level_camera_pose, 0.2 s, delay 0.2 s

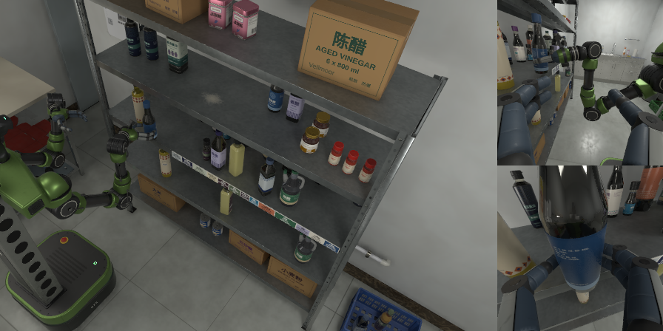R -405 1410 1484, 70 30 65, 68 1 -73, 55, tips 0 -37 145, 12 35 146, -12 35 146. L -757 1387 1470, 88 1 -48, -48 0 -88, 85, tips 0 51 145, 12 -51 147, -12 -51 147. Base. Camera 2442, 6 74 67, 100 -8 0
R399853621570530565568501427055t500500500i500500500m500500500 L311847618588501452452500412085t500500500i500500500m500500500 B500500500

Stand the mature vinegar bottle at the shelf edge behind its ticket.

R384853610554531579583500444040t500539485i500466490m500466490 L316842610577500437437500423085
